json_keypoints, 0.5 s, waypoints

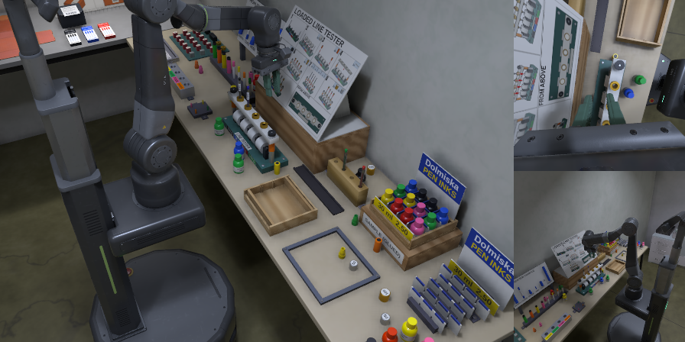R 479 22 251, 5 -16 -99, -97 -26 0, 24. Base. Camera -170 -1174 1088, 33 68 -65, 89 -45 -1
{"arm": {"points": [473.3, 41.9, 369.1, 499.7, 28.1, 250.8, 457.7, 16.9, 250.7]}, "base": [0.0, 0.0, 0.000]}

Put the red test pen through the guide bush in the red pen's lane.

{"arm": {"points": [543.4, -155.8, 347.0, 566.5, -157.8, 227.2, 524.4, -169.1, 227.2]}, "base": [0.0, 0.1, 0.000]}
